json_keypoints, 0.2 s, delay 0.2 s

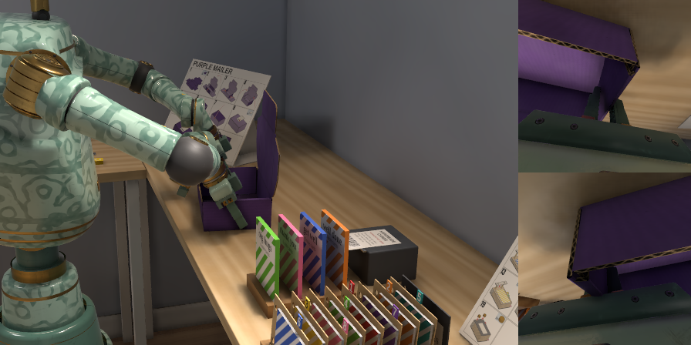R 473 -78 21, 48 -4 -88, 10 100 0, 9. L 491 153 49, 46 -4 -89, 7 100 0, 17. Base. Camera 161 -1582 647, 22 92 -31, 97 -23 1
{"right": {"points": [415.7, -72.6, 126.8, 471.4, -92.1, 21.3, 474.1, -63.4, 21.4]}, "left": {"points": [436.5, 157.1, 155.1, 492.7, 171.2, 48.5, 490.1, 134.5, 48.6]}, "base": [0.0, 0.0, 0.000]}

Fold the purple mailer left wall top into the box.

{"right": {"points": [414.8, -71.3, 119.2, 472.9, -88.0, 14.8, 475.1, -63.5, 15.0]}, "left": {"points": [435.4, 163.7, 129.9, 496.8, 173.7, 26.2, 494.9, 145.1, 26.3]}, "base": [0.0, -0.1, 0.000]}
